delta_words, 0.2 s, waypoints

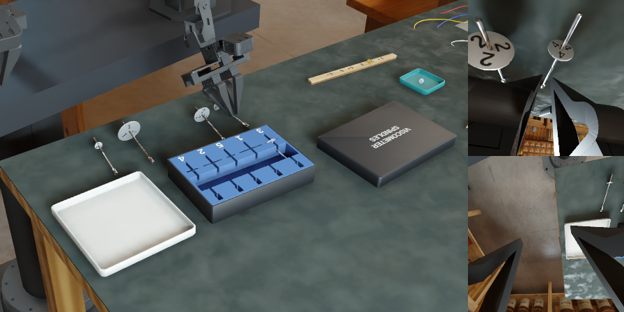R -355 510 845, -5 100 -2, 73 5 68, 66. L 20 722 1128, 38 84 -39, 72 -1 69, 13. Camera 744, 2 60 80, 100 -3 0

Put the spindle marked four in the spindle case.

R right 0 L down 4
